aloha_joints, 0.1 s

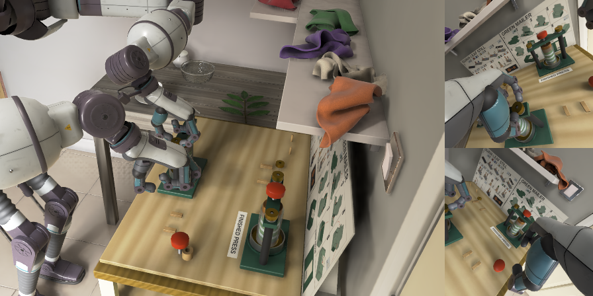R joints 104 70 -77 119 69 -60 32, 687 -276 231, 2 1 -100, 93 37 2, 29, tips 24 24 134, 25 92 135, 8 54 93. L joints 115 26 -95 122 51 -101 110, 625 -36 189, 2 2 -100, -96 -29 -2, 7, tips 13 -38 134, 37 -76 136, 9 -55 87. Torso joints 454. Base. Camera 936 -907 841, -16 80 -58, 97 24 6
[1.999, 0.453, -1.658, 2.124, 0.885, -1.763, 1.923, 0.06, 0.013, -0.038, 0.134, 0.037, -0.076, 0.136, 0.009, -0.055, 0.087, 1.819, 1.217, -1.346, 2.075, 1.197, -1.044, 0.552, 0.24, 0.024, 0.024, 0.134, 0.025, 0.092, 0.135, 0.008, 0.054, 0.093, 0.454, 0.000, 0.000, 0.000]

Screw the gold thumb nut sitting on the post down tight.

[1.998, 0.454, -1.659, 2.122, 0.887, -1.760, 1.921, 0.00, 0.012, -0.045, 0.132, 0.038, -0.070, 0.133, 0.009, -0.055, 0.086, 1.819, 1.216, -1.346, 2.074, 1.197, -1.044, 0.551, 0.24, 0.024, 0.024, 0.134, 0.025, 0.092, 0.135, 0.008, 0.054, 0.093, 0.453, 0.000, 0.000, 0.000]
